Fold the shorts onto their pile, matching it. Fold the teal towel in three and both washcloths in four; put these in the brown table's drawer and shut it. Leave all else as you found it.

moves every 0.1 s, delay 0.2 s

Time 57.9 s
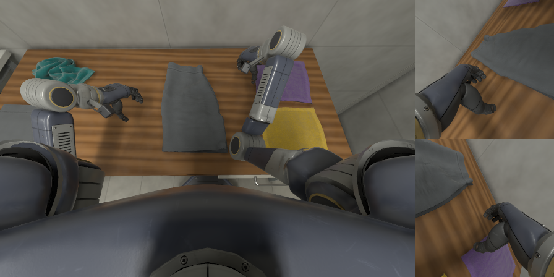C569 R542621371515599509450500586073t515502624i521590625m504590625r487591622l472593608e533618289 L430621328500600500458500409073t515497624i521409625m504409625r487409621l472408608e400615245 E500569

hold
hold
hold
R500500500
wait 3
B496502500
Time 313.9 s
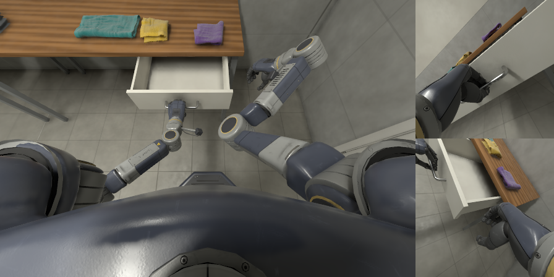C569 R552631365500600500436500577037t515521624i520573625m504573625r487573622l473575609e524608297 L470662353499582557498557418000t515455623i519444626m503448624r488443621l472439609e412623249 E500569

L499499482e488492504
L499499484
L499499486
L499499489
L499499492
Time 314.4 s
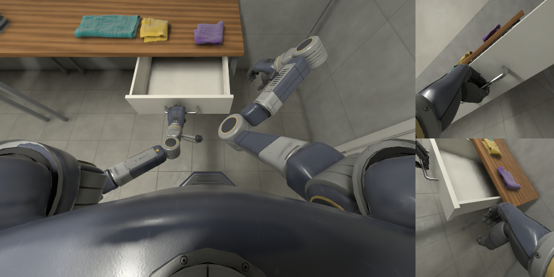C569 R552631365500600500436500577037t515521624i520573625m504573625r487573622l473575609e524608297 L470662346499582557498557418000t515455622i519444626m503448624r488443621l472440609e406619251 E500569

hold
hold
B499500500
B490500500
L499499494 B476500500
Lt504476487i500518492r500502499l501504500 B465500500
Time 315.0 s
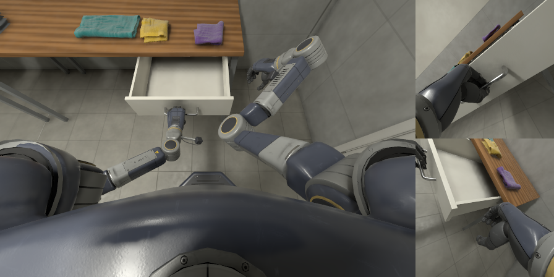C569 R552631365500600500436500577037t515521624i520573625m504573625r487573622l473575609e524608297 L470662345499582557498557418000t515455622i519445626m503449624r488443621l472440609e405619251 E500569

B465500500
B475500500
hold
hold
hold
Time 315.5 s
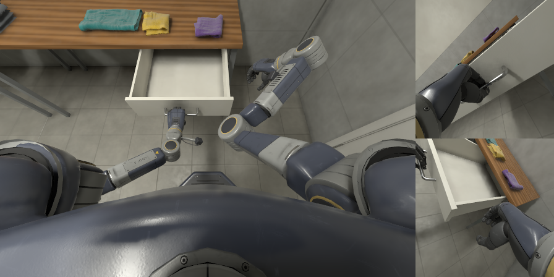C568 R552630366500600501436499577037t515521624i520573625m504573625r487573622l473575609e524608299 L470662345500582557498557418000t515454622i517444625m503448624r487442621l472439610e405619253 E500569

Lt504475486l500504499
Lt504475487m501504498
Ll500504499
hold
hold
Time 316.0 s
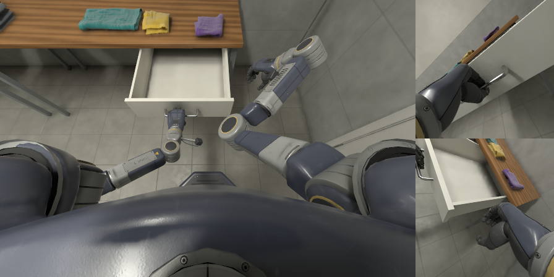C569 R552631366500600500436500577037t515521624i520573625m504573625r487573622l473575609e524608297 L470662344500582557499557418000t515455622i517446625m504451623r488445620l473440610e405618251 E500569

L500499499500500500500t502484493i503511496m500502499l500502499
Lt500497499i501502500m500501500l500500499
L500499499t500501500i499499500m500499500r500499500l500498500
Lt500503500i498498500m500497500r500497500l500497500
Lt500503500i498497500m500496500r500495500l500496500
Lt500507500i499494499m500493500r500493501l500494500
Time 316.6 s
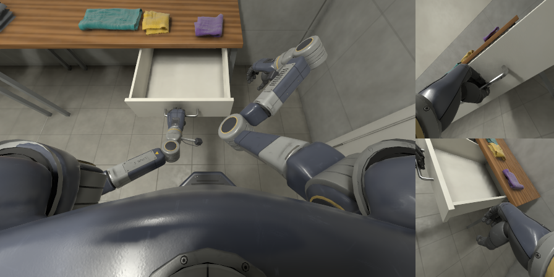C569 R552631366500600500436500577037t515521624i520573625m504573625r487573622l473575609e524608297 L470662344500582557499557418000t516456623i518445626m504451623r488444620l473440609e405618252 E500569

Lt499516501i500491499m500482502r500487501l500491500
Lt500516501i502489500m500485501r500489501l500492500
Lm500488501r500494501l500494500
Lt500506501i504495501m500495501r500498501
Lm500495501
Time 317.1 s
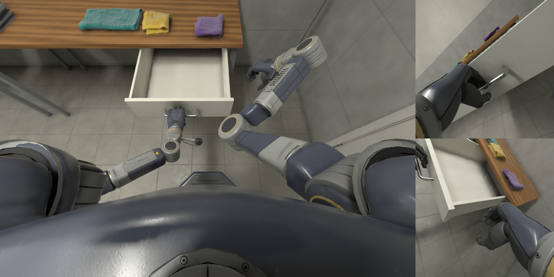C569 R552631366500600500436500577037t515521624i520573625m504573625r487573622l473575609e524608297 L470662344500582557499557418020t515470624i517435625m504435625r488431621l473430610e405618252 E500569

Lm500495501
Lm500494502
hold
Lm500493502
hold
Lm500493502
L500497498
L500490493m500492502
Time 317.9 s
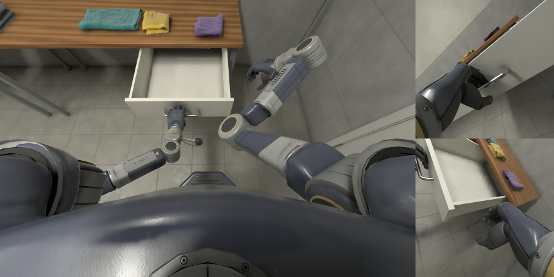C569 R552631366500600500436500577037t515521624i520573625m504573625r487573622l473575609e524608298 L470662344500582557499557418030t515476625i521430626m504432625r488429622l473427610e405618252 E500569

L500482491m500494501e489491507
L500473493498500500500m500500499e487490511
L500466496495500500500m500504499
L500463498494500500500m500505499
L499463501494500500500
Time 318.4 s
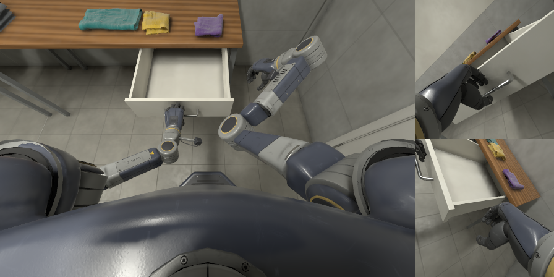C569 R552631366500600500436500577037t515521624i520573625m504573625r487573622l473575609e524608297 L470653341500583555500555417033t515476625i521430626m504426626r488429622l473427610e401615254 E500569

L497464506492500499500
L496465511490501499500
L496466517489502499500
L495468522489503499500e509501533
L494471525489503499500e508496540
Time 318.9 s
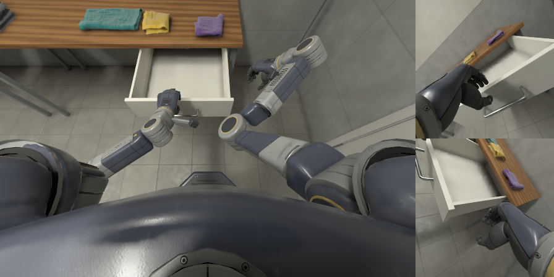C569 R552631366500600500436500577037t515521624i520573625m504573625r487573622l473575609e524608298 L469633344501591541499541409031t515476625i521430626m504430626r488429622l473427610e401615257 E500569

L494475528490502499500e505490543
L495480528491501499500e500482542
L495484528491501499500
L495486530492501498500
L496487533493501498500
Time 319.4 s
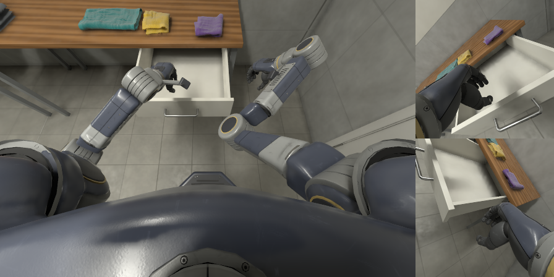C569 R552631366500600500436500577037t515521624i520573625m504573625r487573622l473575609e524608297 L466620358504598521496521402031t515476625i521430626m504430626r488429622l473427610e404611278 E500569

L496489535493501499500
L496491535493501499500e504475529
L496493532493501498500e505477525
L497495528495501498500e507482520
L498497522497501499500
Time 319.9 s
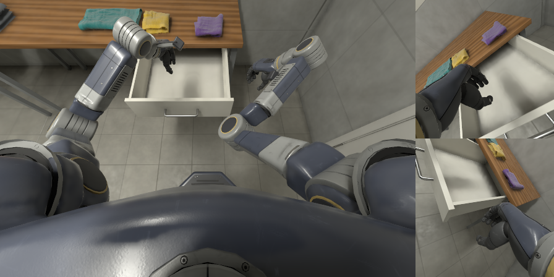C569 R552631365500600500436500577037t515521624i520573625m504573625r487573622l473575609e524608297 L464615376507600505494506400031t515476625i521430626m504430626r488429622l473427610e405598296 E500569

L499498514498500500500
L500499506
hold
hold
hold
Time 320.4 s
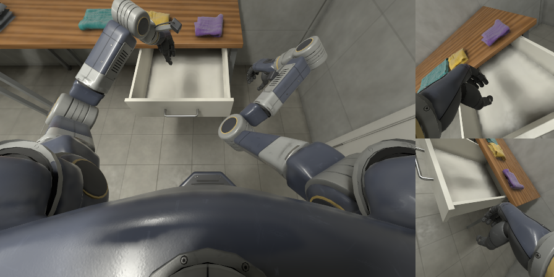C569 R552631365500600500436500577037t515521624i520573625m504573625r487573622l473575609e524608297 L463614385509600499493500400031t515476625i521430626m504430626r488429622l473427610e408592304 E500569

hold
L500500499
hold
L500500498
hold
L500500499
hold
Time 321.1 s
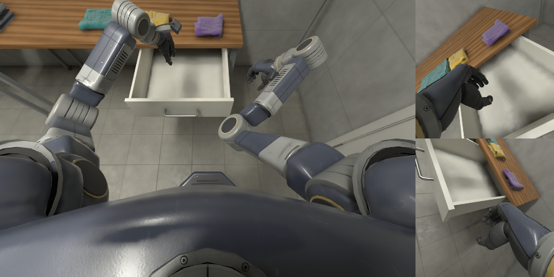C569 R552631365500600500436500577037t515521624i520573625m504573625r487573622l473575609e524608297 L463614385509600500493500400031t515476625i521430626m504430626r488429622l473427610e408592303 E500569

hold
R500495499e500496501 L500495499e500495501
R500487499e500488501 L500487499e500487501
R501480499e501481501 L500480499e501481501
R501476499e501478501 L501476499e501478502
R501477499e500478502 L501476499e501478502
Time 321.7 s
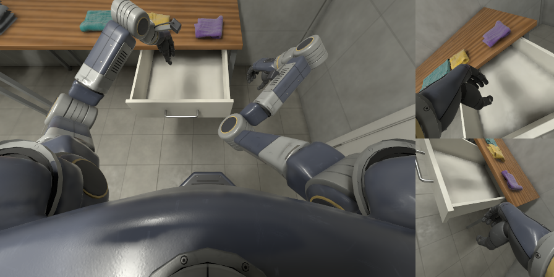C569 R552630365500600500436500577037t515521624i520573625m504573625r487573622l473575609e524609297 L462614385509600500493500400031t515476625i521430626m504430626r488429622l473427610e408593303 E500569

R500480499e500480501 L501480499e501480501
R500487499e500484499 L501487499e501485500
hold
hold
hold
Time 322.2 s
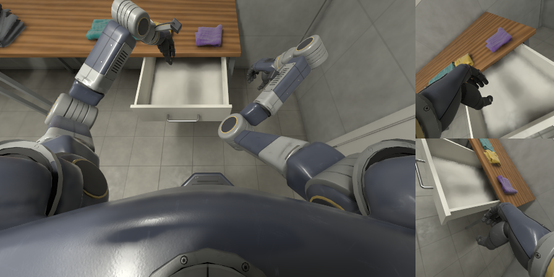C569 R552631365500600500436500577037t515521624i520573625m504573625r487573622l473575609e524608297 L463614385509600500493500400031t515476625i521430626m504430626r488429622l473427610e408592304 E500569

hold
hold
hold
R500497500
R501494503501501500500 L500499499
R501490507503502500500e505500503
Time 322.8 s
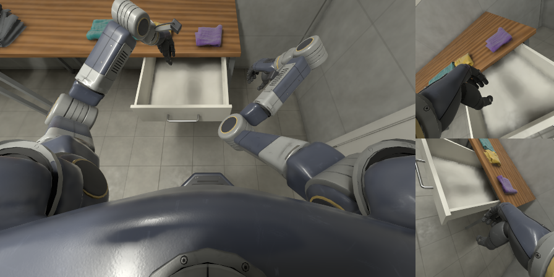C569 R552630365500600500436500577037t515521624i520573625m504573625r487573622l473575609e524608297 L463614385509600500493500400031t515476625i521430626m504430626r488429622l473427610e408592303 E500569

R501486510504503500500e507501503
R501481512504503500500e507499505
R500476514505504501500e508497507
R500473516506504501500e510497508
R500469517507504501500e512498508
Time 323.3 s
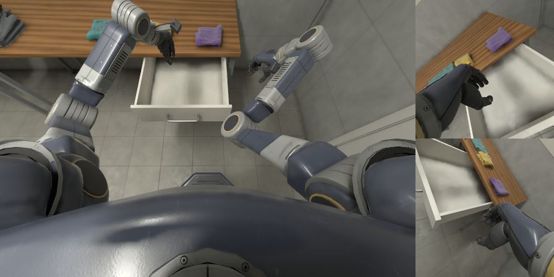C569 R553623371500600506439495579037t515521624i520573625m504573625r487573622l473575609e526607299 L463614385509600500493500400031t515476625i521430626m504430626r488429622l473427610e408592303 E500569

R498466518508505501500e514497509
R497463519508505501500e515497509
R495461518508505502500e517496510
R494460516508505502500e519496510
R492460514508505502500e520496510
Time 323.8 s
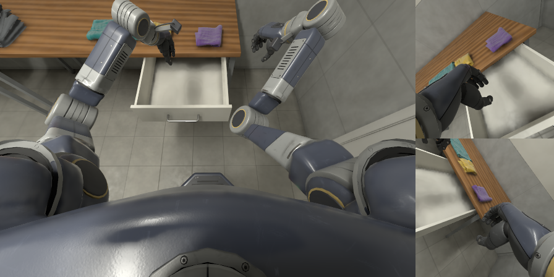C569 R551605382499598520447483583037t515521624i520573625m504573625r487573622l473575609e533606304 L463614385509600500493500400031t515476625i521430626m504430626r488429622l473427610e408592303 E500569

R490461513508504503500e522495509
R488464511507503503500e524494509
R486467509506503503500e525494508
R484472506505503503500e527494507
R483476504503503503500e528493506
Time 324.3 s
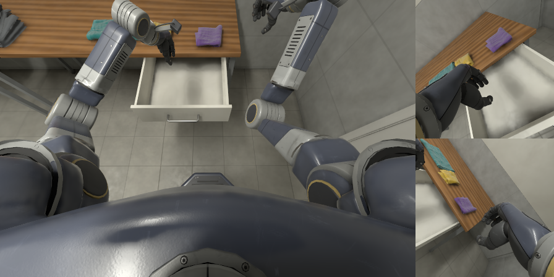C569 R546583391497594533455469584037t515521624i520573625m504573625r487573622l473575609e545603309 L463614385509600500493500400031t515476625i521430626m504430626r488429622l473427610e408592303 E500569

R482482503502502503500e528492506
R482489502501502503500e529492504
R483496500499502502500e529492502
R485504499497502502500e529491501
R487510498496503503500e529492499
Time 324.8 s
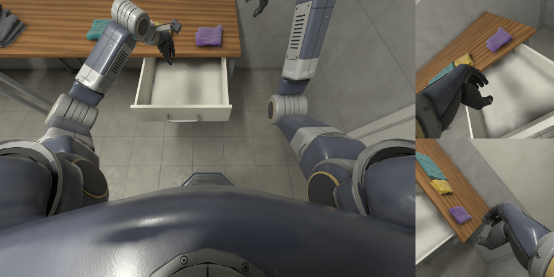C569 R536573393495593537461464585037t515521624i520573625m504573625r487573622l473575609e560599312 L463614385509600500493500400031t515476625i521430626m504430626r488429622l473427610e408592303 E500569

R490515498495504503500e528491498
R493520497494504502500e527490497
R496525496492505502500e525491496
R499528495492505502500e524491495
R502529494492506502500e523491495
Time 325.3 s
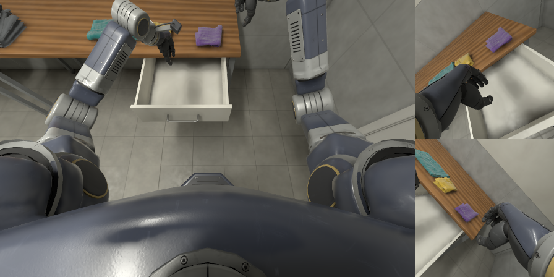C569 R530582392493596527468472591037t515521624i520573625m504573625r487573622l473575609e576594311 L463614385509600500493500400031t515476625i521430626m504430626r488429622l473427610e408592303 E500569

R505530494491506502500e521491495
R507530493491506502500e518492494
R508528493492507501500e516492494
R509527492493507501500e515493494
R510524493493506501500e513494495
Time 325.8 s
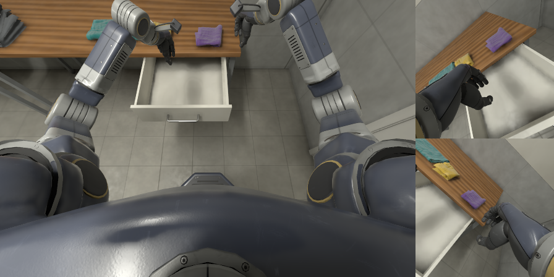C569 R532599389492599512480487597037t515521624i520573625m504573625r487573622l473575609e588590308 L463614385509600500493500400031t515476625i521430626m504430626r488429622l473427610e408592303 E500569

R510521493494505501500e510494496
R509518494495505501500e508496496
R506513494496504500500e506497497
R505509496497503500500e504497499
R503505497e502498499
